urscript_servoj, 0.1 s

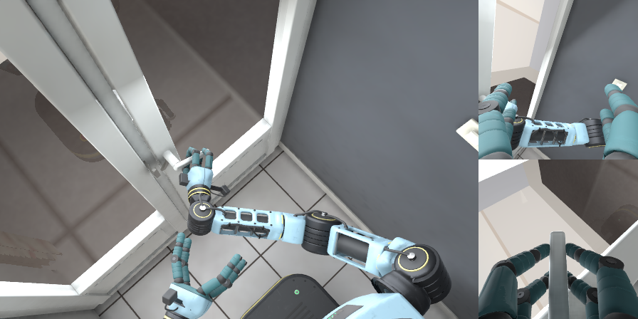R joints 40 -6 -44 65 -40 -83 -72, 658 -103 1027, 74 -52 -42, 0 63 -78, 13, tips 19 -15 130, 19 14 131, -19 5 130, -19 -5 130. L joints 17 26 -1 144 -101 65 -82, 397 52 1305, 41 -91 -7, -85 -41 32, 112, tips 19 66 131, 19 -66 131, -19 -66 131, -19 66 131. Torso joints 806. Camera 295 64 2239, 21 -19 -96, -68 -74 0
servoj([0.7065, -0.1066, -0.7735, 1.1313, -0.6978, -1.4463, -1.2566]) # right
rq_move(225) # right
set_thumb([0.019, -0.015, 0.130]) # right
set_index([0.019, 0.014, 0.131]) # right
set_middle([-0.019, 0.005, 0.130]) # right
set_ring([-0.019, -0.005, 0.130]) # right
servoj([0.3004, 0.4621, -0.0163, 2.5119, -1.7564, 1.1399, -1.4308]) # left
rq_move(0) # left
set_thumb([0.019, 0.066, 0.131]) # left
set_index([0.019, -0.066, 0.131]) # left
set_middle([-0.019, -0.066, 0.131]) # left
set_ring([-0.019, 0.066, 0.131]) # left
set_torso([0.806])

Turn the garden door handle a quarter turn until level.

servoj([0.7465, -0.1077, -0.8533, 1.0642, -0.7850, -1.5065, -1.3267]) # right
rq_move(255) # right
set_thumb([0.019, 0.006, 0.118]) # right
set_index([0.019, -0.021, 0.109]) # right
set_middle([-0.019, -0.026, 0.107]) # right
set_ring([-0.019, 0.026, 0.107]) # right
servoj([0.2980, 0.4624, -0.0141, 2.5140, -1.7549, 1.1399, -1.4314]) # left
